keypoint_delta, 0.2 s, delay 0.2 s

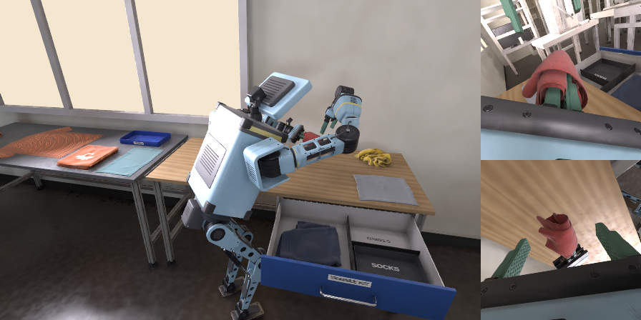R 454 513 1407, -23 95 22, -69 0 -73, 102. L 382 592 1475, 71 5 -70, -62 51 -59, 4. Base. Camera 1031, -1 44 90, 100 3 0

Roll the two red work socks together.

R458493546528509484516509473 L500500500503498503497502498 B500500500
